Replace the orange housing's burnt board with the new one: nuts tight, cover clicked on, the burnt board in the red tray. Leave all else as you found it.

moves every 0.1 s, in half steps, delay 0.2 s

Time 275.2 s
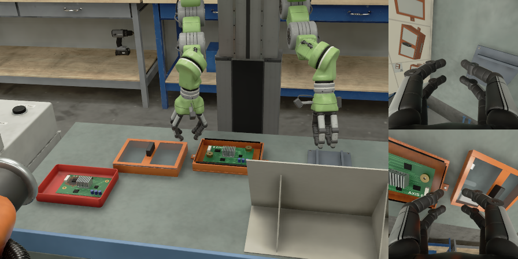C530 R475698595490599503401491488033t518476647i518524646m482524646r482476647e483651670 L583690558500593462501538593027t518521646i518479647m482479647r482521646e582641658

R424492511465524497500
R424492511463522495500
R425494510465522494500
R439494508472518494500
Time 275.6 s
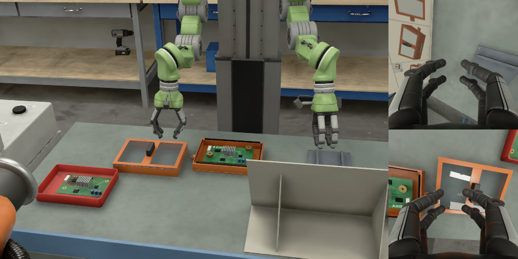C530 R459697595492597479400493507033t518475647i518525646m482525646r482475646e481657683 L583690558500593462501538593027t518521646i518479647m482479647r482521646e582641658

R456496505481514496500
R476498503489508498500
R492500503496502500500
hold
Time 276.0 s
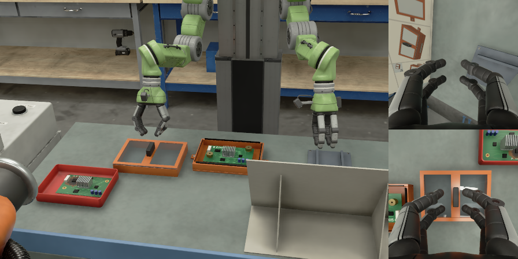C530 R447696596493592463402500520033t518475647i518525646m482525646r482475646e480659688 L583690558500593462501538593027t518521646i518479647m482479647r482521646e582641658

hold
hold
R501498502
hold
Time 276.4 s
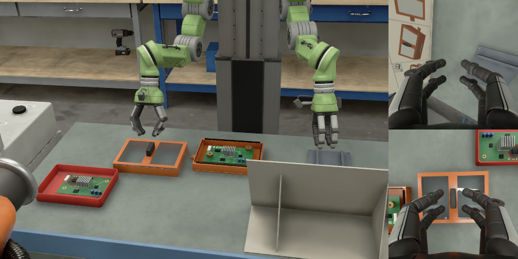C530 R447696596492592462402500520033t518475647i518525646m482525646r482475646e481659688 L583690558500593462501538593027t518521646i518479647m482479647r482521646e582641658

R503498501
hold
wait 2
R499522503e502492506 Le500488500
R499544503e504498509
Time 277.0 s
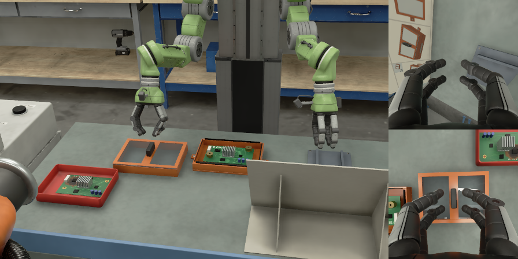C530 R447696596492592462402500520033t518475647i518525646m482525646r482475646e481659688 L583690558500593462501538593027t518521646i518479647m482479647r482521646e582641658

R501554502
R501552502
R501542502
R499534503
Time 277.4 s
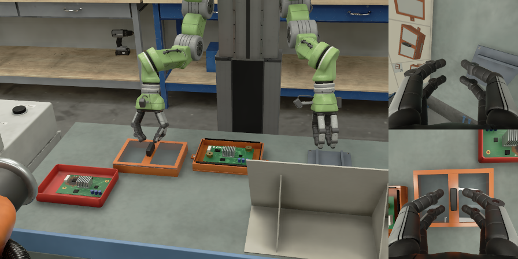C530 R447706596492592462402500520033t518475647i518525646m482525646r482475646e481660690 L583690558500593462501538593027t518521646i518479647m482479647r482521646e582640659

R499520503
hold
hold
R502498503t500503500i500497500m500498500r500502500
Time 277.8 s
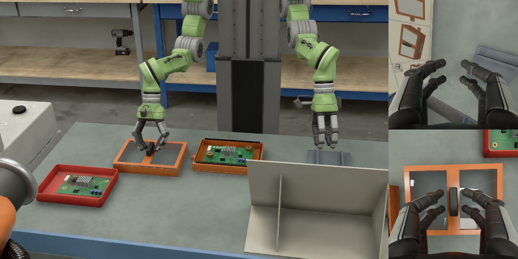C530 R447711596492592462402500520033t518475647i518525646m482525646r482475646e481661690 L583690558500593462501538593027t518521646i518479647m482479647r482521646e582640659

Rt500505500i500495500m500495500r500505500
Rt500505500
Rt500505500i500495500m500495500r500505500
Rt500505500i500495500m500495500r500505500
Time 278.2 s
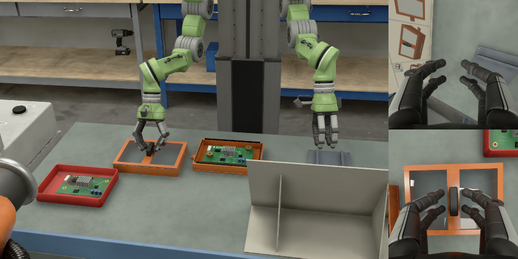C530 R447711596492592462402500520027t518479647i518522646m482522646r482478646e482661691 L583690558500593462501538593027t518521646i518479647m482479647r482521646e582640659

Rt500505500i500495500m500495500r500505500
Rt500505500i500495500m500495500r500505500
Rt500505500i500495500m500495500r500505500
Rt500505500i500499500m500499500r500505500
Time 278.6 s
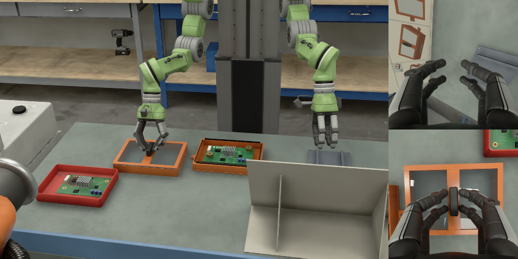C530 R447711596492592462402500520016t518485647i518517647m482517646r482483646e482661691 L583690558500593462501538593027t518521646i518479647m482479647r482521646e582640659

Rt500500499r500505500
Rt500507497i500489496m500489496r500509497
Rt500519490i500471486m500472486r500525487
Rt500529484i500459474m500459474r500538475
Rt500531481i500457470m500457471r500540471
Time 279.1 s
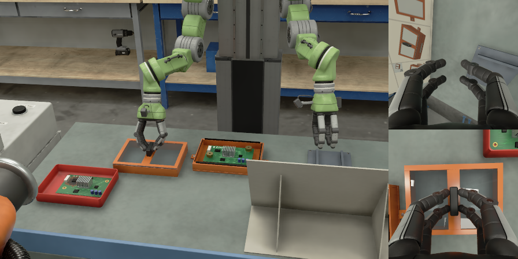C530 R447710596492592462402500520011t518488646i518514647m482515646r482488646e482661691 L583690558500593462501538593027t518521646i518479647m482479647r482521646e582640659

Rm500459472
Ri500458471m500459472
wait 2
R499486503
R499468503
R500442500
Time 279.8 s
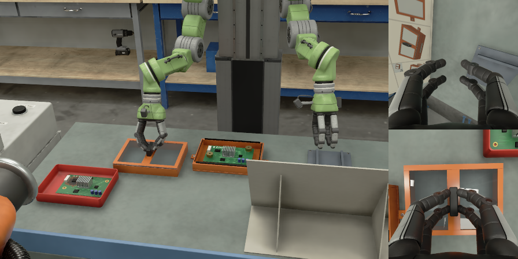C530 R447709596492592462402500520009t518489646i518514646m482513646r482488646e482661691 L583690558500593462501538593027t518521646i518479647m482479647r482521646e582640659

R507422500
R531420499
R561434499
R586460497
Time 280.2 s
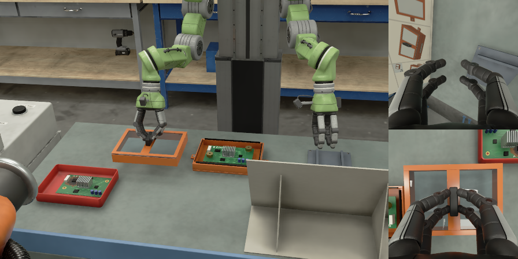C530 R451695596492592462402500520009t518489646i518514646m482514646r482488646e482657690 L583690558501593462501538593027t518521646i518479647m482479647r482521646e582640659

R602484496
R607496496
R608498495499500498500
R607500496
